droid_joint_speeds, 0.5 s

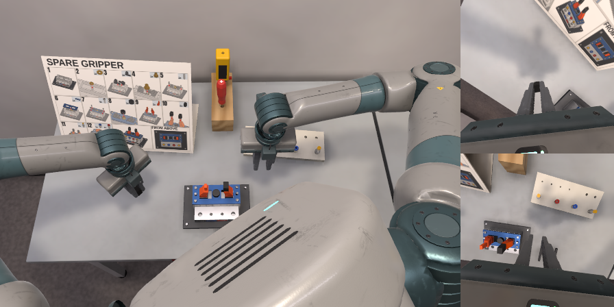R joints 64 44 -90 128 64 -87 101, 435 -184 150, 0 0 -100, -29 -96 0, 23. L joints 81 34 -118 113 68 -63 -64, 495 165 91, 1 0 -100, 51 -86 0, 14. Torso joints 930. Base. Camera 72 36 1053, 42 -15 -90, -31 -95 1

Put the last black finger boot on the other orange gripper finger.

[-0.06, 0.42, -0.04, -0.23, 0.00, 0.33, -0.56, 0.82, 0.11, -0.36, 0.05, 0.12, 0.11, -0.13, -0.30, 0.93, -0.001, 0.000, 0.000, 0.000]
